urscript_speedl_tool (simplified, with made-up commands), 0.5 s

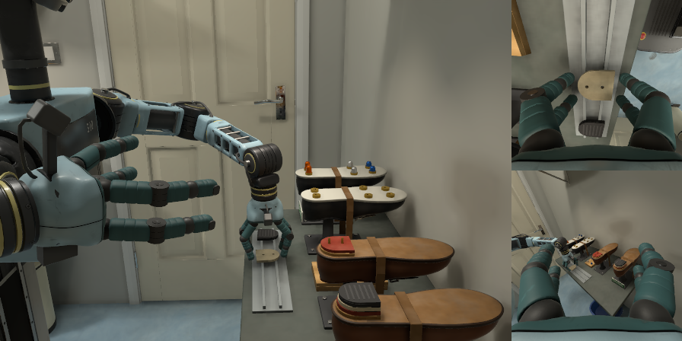R -101 151 432, 68 7 73, 71 17 -68, 112, tips 19 -66 131, 19 66 131, -19 66 131, -19 -66 131. L 12 508 947, 2 100 0, -100 2 -6, 60, tips 19 38 131, 19 -38 131, -19 -38 131, -19 38 131. Base. Camera 541, -1 31 95, 100 3 0

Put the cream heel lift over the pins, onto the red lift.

right: speedl(in_tool([0.000, -0.001, -0.001, 0.00, 0.00, 0.00]), a=5)
right: rq_move(0)
right: set_thumb([0.000, 0.000, 0.000])
right: set_index([0.000, 0.000, 0.000])
right: set_middle([0.000, 0.000, 0.000])
right: set_ring([0.000, 0.000, 0.000])
left: speedl(in_tool([-0.001, 0.001, 0.010, -0.02, 0.00, 0.00]), a=5)
left: rq_move(123)
left: set_thumb([0.000, -0.006, 0.000])
left: set_index([0.000, 0.005, 0.000])
left: set_middle([0.000, 0.006, 0.000])
left: set_ring([0.000, -0.006, 0.000])
set_base([0.000, 0.000, 0.000])
